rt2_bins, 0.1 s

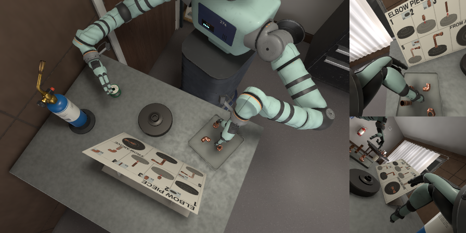R 576 -172 165, 22 53 -82, 33 75 57, 81, tips 13 -10 103, 18 89 104, 3 90 105. L 428 289 174, 3 -35 -94, -83 -53 17, 52, tips 13 5 104, 13 -83 105, 5 -37 63. Base. Camera 689 314 979, -23 -22 -95, -68 74 -1

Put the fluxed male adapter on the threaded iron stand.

0 128 128 128 128 128 128 0 128 128 128 128 128 128 128 128 128 127 134 122 138 130 132 141 128 125 128 128 132 128 128 128 128 128 128 128
